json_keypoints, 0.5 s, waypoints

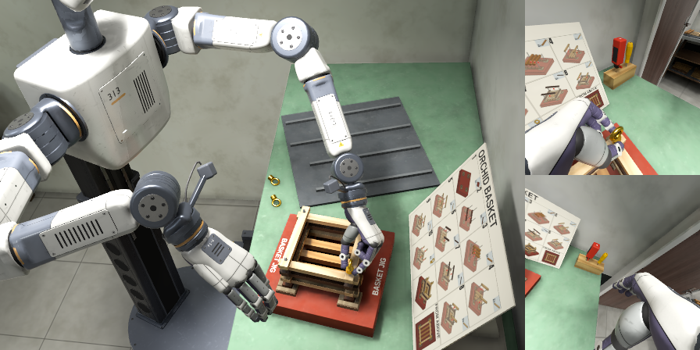R 598 -303 429, 0 0 -100, 100 0 0, 96, tips 15 -12 123, 21 106 124, 4 106 125, -13 107 122, -28 104 102. L 670 -14 164, -16 -61 -78, -98 15 8, 4, tips 16 -33 124, 16 -60 125, 7 -45 64, -10 -43 57, -22 -41 52. Base. Camera 968 -679 1198, -43 57 -70, 86 49 -12
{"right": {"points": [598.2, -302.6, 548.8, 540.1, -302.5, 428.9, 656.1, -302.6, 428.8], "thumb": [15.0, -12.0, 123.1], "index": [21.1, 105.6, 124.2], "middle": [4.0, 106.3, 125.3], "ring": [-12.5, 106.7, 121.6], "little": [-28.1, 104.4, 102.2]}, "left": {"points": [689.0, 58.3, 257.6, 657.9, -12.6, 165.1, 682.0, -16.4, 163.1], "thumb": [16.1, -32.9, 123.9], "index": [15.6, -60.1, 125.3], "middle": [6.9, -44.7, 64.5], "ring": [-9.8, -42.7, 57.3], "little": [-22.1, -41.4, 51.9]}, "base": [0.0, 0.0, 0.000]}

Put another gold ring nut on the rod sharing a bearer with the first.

{"right": {"points": [597.8, -302.6, 549.0, 539.8, -302.5, 429.0, 655.8, -302.6, 428.9]}, "left": {"points": [688.4, 58.8, 254.4, 659.5, -12.5, 161.7, 679.2, -15.5, 160.1], "thumb": [16.6, -37.9, 123.2], "index": [16.2, -53.7, 123.5], "middle": [6.9, -44.8, 64.7], "ring": [-9.9, -43.1, 56.5], "little": [-21.6, -42.0, 51.7]}, "base": [0.0, 0.1, 0.000]}
